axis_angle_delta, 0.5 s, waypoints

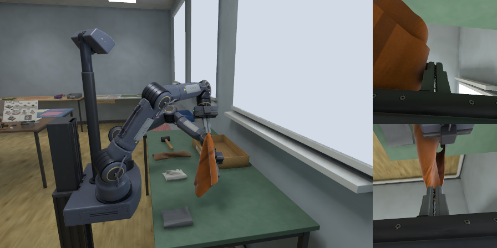R 500 -123 390, 0 -52 -85, 100 -1 0, 2. L 536 -164 184, -1 -86 -50, 100 -1 0, 2. Base. Camera 198 -1098 688, 19 95 -25, 98 -20 0

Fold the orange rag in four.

right position: -0.2 -2.1 0.2; rotation: 0.01 0.01 1.00 18.2; gripper: 0.0
left position: 0.1 2.3 0.6; rotation: 0.94 0.10 0.34 0.8; gripper: 0.2
base: 0.0 0.0 0.0
